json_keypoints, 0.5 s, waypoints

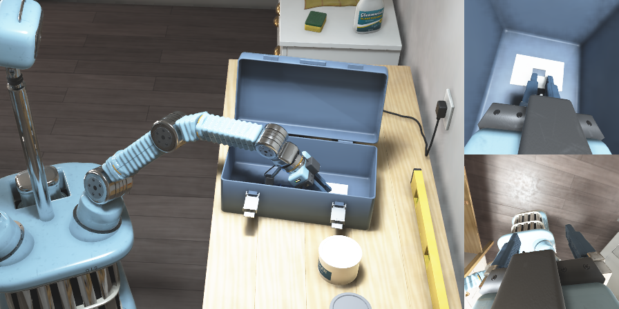R 424 -202 70, 0 0 -100, 0 -100 0, 94. L 505 719 29, 35 59 -73, 86 -51 0, 19. Camera 1745 -34 1440, -70 27 -67, 36 93 1
{"right": {"points": [424.5, -202.2, 190.1, 424.3, -145.3, 70.0, 424.3, -259.3, 70.2]}, "left": {"points": [462.8, 648.0, 116.1, 521.6, 709.0, 29.0, 488.3, 728.9, 29.1]}}

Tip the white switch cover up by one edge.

{"right": {"points": [424.6, -202.1, 189.6, 424.3, -145.2, 69.6, 424.3, -259.2, 69.7]}, "left": {"points": [462.6, 647.9, 111.2, 518.4, 710.5, 23.9, 491.0, 726.9, 24.0]}}
